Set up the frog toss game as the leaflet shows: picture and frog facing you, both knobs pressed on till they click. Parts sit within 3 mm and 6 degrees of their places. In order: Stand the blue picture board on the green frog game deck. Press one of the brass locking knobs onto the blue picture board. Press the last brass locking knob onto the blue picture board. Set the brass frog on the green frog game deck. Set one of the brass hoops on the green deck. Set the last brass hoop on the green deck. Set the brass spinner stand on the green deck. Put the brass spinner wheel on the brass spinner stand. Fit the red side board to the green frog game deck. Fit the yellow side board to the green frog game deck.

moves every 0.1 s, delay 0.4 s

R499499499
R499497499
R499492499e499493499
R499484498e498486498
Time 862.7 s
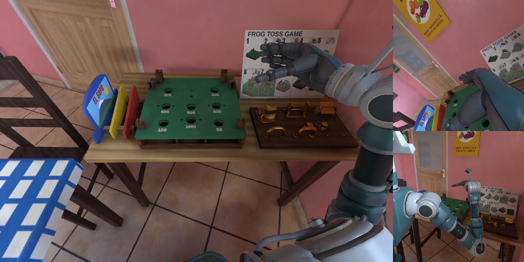C550 R534552340408525529529496596096t515488623i521606624m504606625r487607622l472604602e588616273 E480550

R499478498e499480499
R499473499e502476502
R499472499e503474503
R499476499e501478500
R499479499e499480499
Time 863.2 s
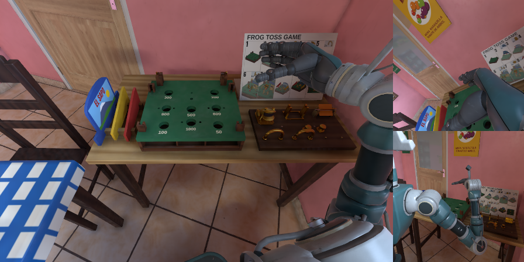C550 R534551340408525529529496596096t515488623i521606624m504606625r487607622l472604602e588617273 E480550

R499480498e498482498
R500479498e499480499
R499479499e500480499
R499480499e499481499
R499483499e497484496
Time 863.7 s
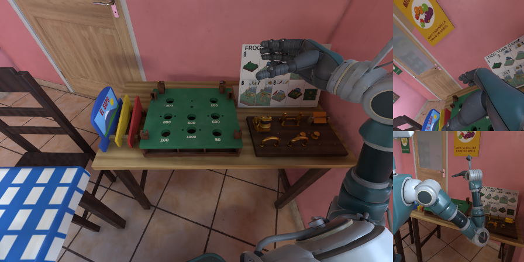C550 R534550340408525529529496596096t515488623i521606624m504606625r487607622l472604602e589616274 E480550

R499489498e495490494
R499495498
hold
hold
hold
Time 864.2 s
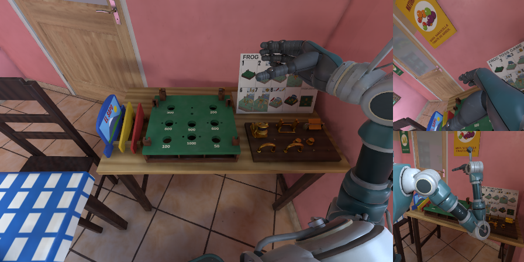C550 R534551340408525529529496596096t515488623i521606624m504606625r487607622l472604602e588616273 E480550

hold
B502501497
B510503486
B522507469
B535510453
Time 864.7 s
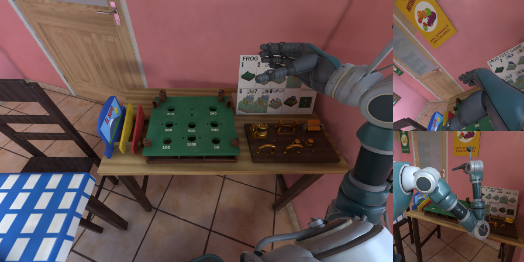C550 R534551340408525529529496596096t515488623i521606624m504606625r487607622l472604602e588616273 E480550

B544513442
B548514436
B547513435
B543512441
B534510453
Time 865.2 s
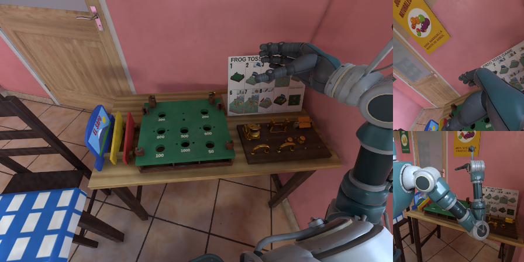C550 R533551341408525529529496596096t515488623i521606624m504606625r487607622l472604602e587616274 E480550

B523506469
B510502486
hold
R500499497
hold
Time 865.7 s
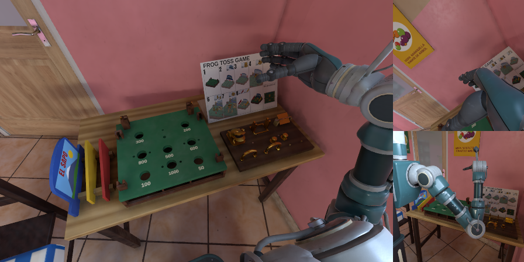C550 R534552340408526529529497596096t515488623i521606624m504606625r487607622l472604602e588616272 E480550

hold
hold
hold
hold
hold
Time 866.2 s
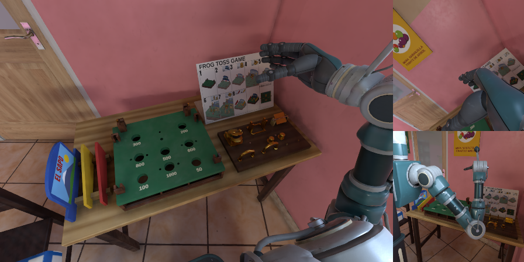C550 R534551340408525529529496596096t515488623i521606624m504606625r487607622l472604602e587616273 E480550

E506500
E523500
E542499
E549499
E537499
hold
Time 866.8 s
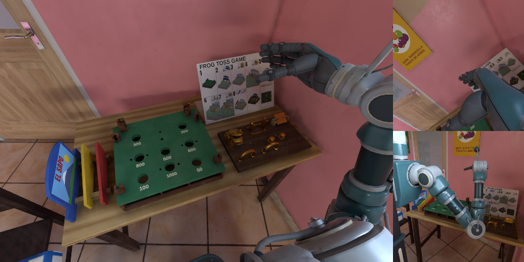C550 R534551340408525530530496595096t515488623i521606624m504606625r487607622l472604602e588616272 E480550

hold
hold
hold
hold
hold
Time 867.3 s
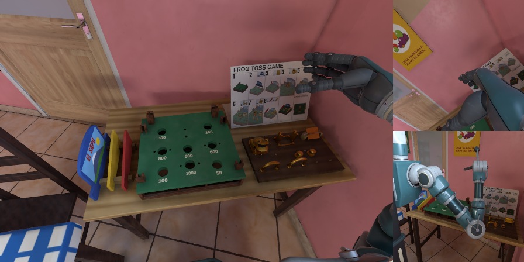C550 R555552331415525547547496588096t515488623i521606624m504606625r487607622l472604602e594616254 E492550

hold
Rr500499500
Ri501500500m501500500r500480501l501492504
Ri502500500m502500500r501448487l503463506
Ri502500500r502438457l507439486
Rr502461448l506448460
Rr502488463l504476456
Rr501499488l500497475
Rr500500498l500500492
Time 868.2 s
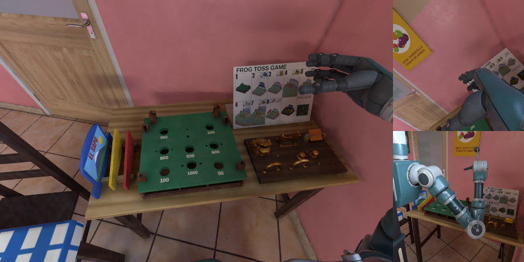C550 R555552331416525547548496588096t515488623i522605624m505606625r488580621l473590608e594616253 E492550

Rr500500498l501500498
R498500500l501500498
R497501502500499500500r500500498
R496502504500498500500r500500498l500500498e495503504
R494503507500497500500e493505507
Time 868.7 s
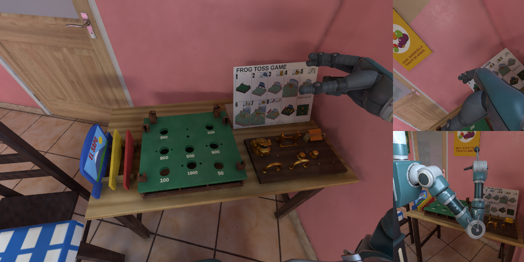C550 R555552331416525547548496588096t515488623i523606624m506606625r490540569l479538563e594616253 E492550

R491505510501496500500e491506508
R487507513501496500500e490507510
R484508516500495500500e488507513
R481509519501493500500e486506516
R476510521502492499500e483507517
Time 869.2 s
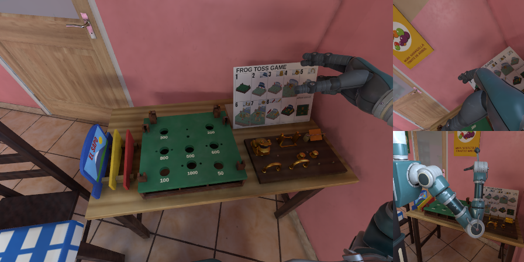C550 R554553333414525544545496589096t515488623i523606624m506606625r490540566l479539560e593617255 E492550

R470511522502491498500e481506520
R464510523502490498500e479505522
R458510523503489497500e478504524
R451511523504488496500e476503526
R443510521504487495500e474501528
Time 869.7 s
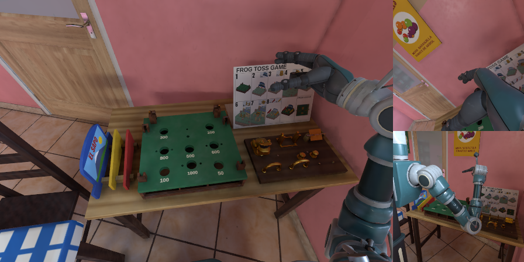C550 R543558343409525534533494594096t515488623i523606624m506606625r490540566l479538560e586620263 E492550

R436509519505487493500e472498529
R429508515507486491500e471495529
R424507510509484490500e470493530
R419507504510483489500
R415507498512483488500
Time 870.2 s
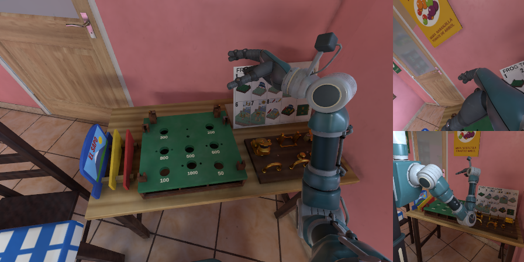C550 R517564355406530513510486599096t515488623i523606624m506606625r490540566l479538560e573622277 E492550

R414507492514484487500
R414509486516483485500e468481527
R416511480517483484500e470477527
R420513476519484483500e469476524
R425516473520484482500e468475522
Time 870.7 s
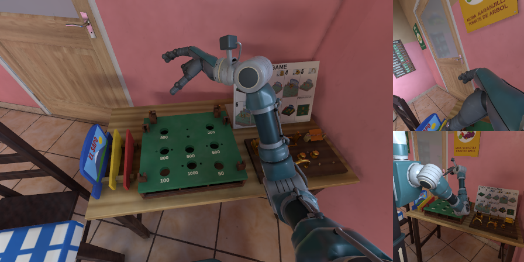C550 R474569357413549492475470592096t515488623i523606624m506606625r490540566l479538560e556617293 E492550

R431519471522484482500e469473519
R438523471523484482500e471473517
R446525472523485482500e472472514
R454527475523486482500e473472512
R461527479524487483500e475472510
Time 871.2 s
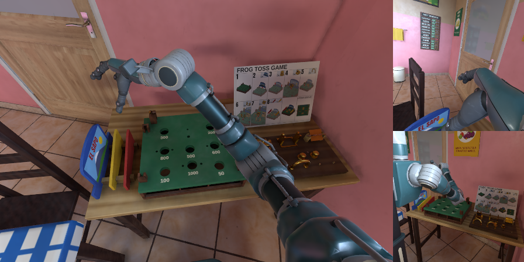C550 R432578346437577490437457564096t515488623i523606624m506606625r490540566l479538560e539605307 E492550

R468527483524487484500e476475507
R475526487523488484500e479476505
R480524492521490485500e481476504
R485522496520491487500e483478503
R489519498519491488500e485480502
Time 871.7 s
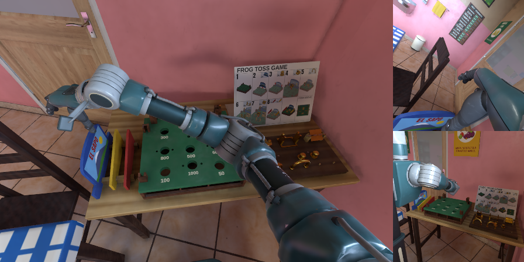C550 R408593334466593514410463524096t515488623i523606624m506606625r490540566l479538560e524590315 E492550

R492516500517492489500e487482501
R494513502514494490500e488484500
R496510503512495492500e492487500
R497508503510496494500e492492499
R499505502507497495500e495494499
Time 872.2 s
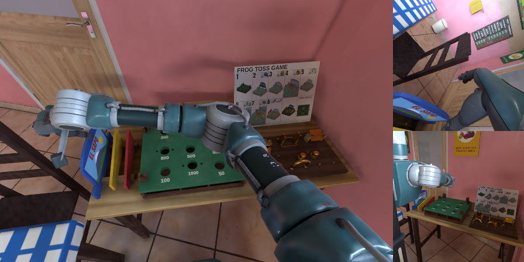C550 R400605333484588545401484496096t515488623i523606624m506606625r490540566l479538560e514577317 E492550

R500503501505498497500e497495500
R500501500
hold
hold
hold
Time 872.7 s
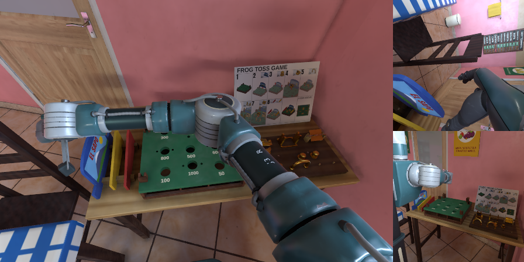C550 R398610335491579560401499486096t515488623i523606624m506606625r490540566l479538560e509571317 E492550

hold
hold
R501500498
R501499497
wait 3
R501511503t500505501i500492501m500495500
R502523507501499499500
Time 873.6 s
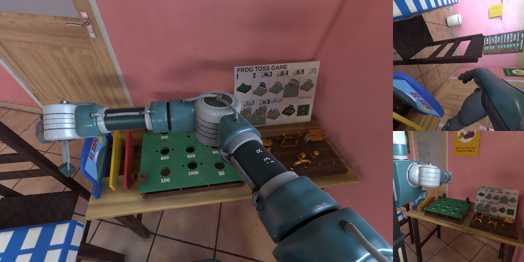C550 R398610335491579561401499486096t515488623i523606624m506606625r490540566l479538560e509570317 E492550

R503529509t500504501i501493500m500495500
R503528508t500506500i501495500m500495500
R503528507t500506500i500495500m500495500
R502528507501500500500t500505500i500494500m500495500
R501525506t500505500i500494500m501495500
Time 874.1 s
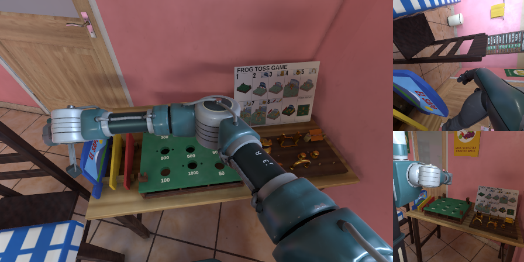C550 R399616337491578562401500485093t515492624i523598625m506602625r490540566l479538560e509573316 E492550

R499521504t500506500i500494500m501495500
R499512501i500494500m500495500
Rt500505500i500494500m500495500
R501499499t500505500i500495500m500495500
Rt500505500i500495500m500495500
